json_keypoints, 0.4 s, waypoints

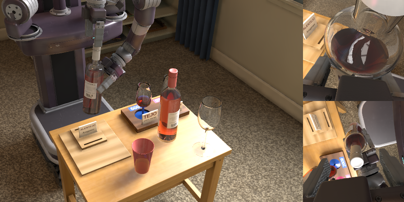R 256 9 802, 4 -14 -99, -99 11 -5, 94. L 261 -1 597, 16 -86 -48, -98 -18 0, 74. Base. Camera 1357 -473 1416, -66 46 -60, 54 84 5
{"right": {"points": [251.7, 26.6, 920.9, 312.7, 3.1, 805.3, 199.7, 15.3, 799.2]}, "left": {"points": [242.5, 102.2, 654.6, 215.0, -9.6, 596.7, 307.4, 6.9, 597.0]}, "base": [0.0, 0.0, 0.000]}

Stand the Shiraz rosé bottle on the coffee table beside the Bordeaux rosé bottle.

{"right": {"points": [263.8, -30.6, 900.1, 329.7, -33.1, 784.8, 218.9, -58.8, 778.3]}, "left": {"points": [240.9, 95.7, 672.6, 220.0, -13.2, 610.4, 302.2, 3.8, 609.7]}, "base": [-0.2, 0.0, 0.000]}
